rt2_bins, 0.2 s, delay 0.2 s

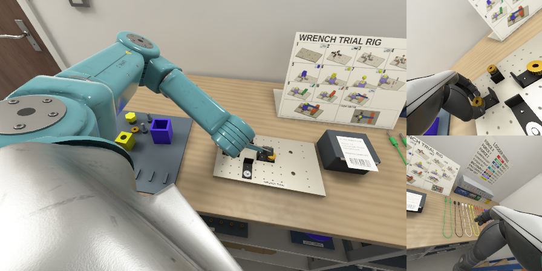R 538 -279 344, 0 1 -100, 100 0 0, 96, tips 15 -12 123, 21 106 124, 4 106 125. L 394 280 42, 3 4 -100, -66 -75 -5, 22, tips 16 -28 125, 24 -65 126, 6 -64 125. Base. Head 50 50. Camera 105 59 518, 42 49 -76, 76 -65 0

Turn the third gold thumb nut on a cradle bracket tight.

0 128 128 128 128 128 128 0 128 128 128 128 128 128 128 128 128 128 128 128 128 128 47 243 128 124 126 127 130 127 128 130 127 128 128 128 128 128
